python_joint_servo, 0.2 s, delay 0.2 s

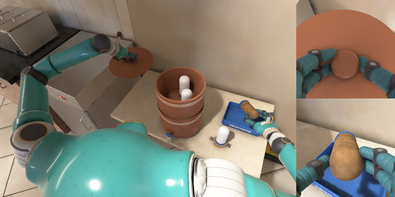R joints 0 65 -15 93 -18 3 169, 498 -465 149, 90 21 -38, 22 -97 0, 40, tips 0 -29 145, 12 27 146, -12 30 147. L joints 84 61 -54 109 -122 78 -33, 591 156 412, 66 -11 -74, -17 -99 -1, 27, tips 0 23 145, 12 -21 145, -12 -21 146. Torso joints 473. Base. Camera -101 -178 932, 61 25 -75, 22 -96 -14
right.servo_j([-0.002, 1.140, -0.254, 1.624, -0.321, 0.056, 2.956])
right.gripper.move(0.040)
right.move_thumb(0.000, -0.029, 0.145)
right.move_index(0.012, 0.027, 0.146)
right.move_middle(-0.012, 0.030, 0.147)
left.servo_j([1.459, 1.062, -0.937, 1.910, -2.124, 1.366, -0.579])
left.gripper.move(0.027)
left.move_thumb(0.000, 0.023, 0.145)
left.move_index(0.012, -0.021, 0.145)
left.move_middle(-0.012, -0.021, 0.146)
torso.move(0.473)
base.move(0.000, 0.000, 0.000)

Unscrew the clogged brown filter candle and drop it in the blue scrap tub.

right.servo_j([0.051, 1.015, -0.293, 1.456, -0.147, 0.153, 2.670])
right.gripper.move(0.025)
right.move_thumb(0.000, 0.004, 0.132)
right.move_index(0.012, 0.002, 0.137)
right.move_middle(-0.012, 0.000, 0.136)
left.servo_j([1.463, 1.065, -0.933, 1.916, -2.120, 1.372, -0.577])
left.gripper.move(0.012)
left.move_thumb(0.000, -0.007, 0.132)
left.move_index(0.012, 0.005, 0.132)
left.move_middle(-0.012, 0.001, 0.137)
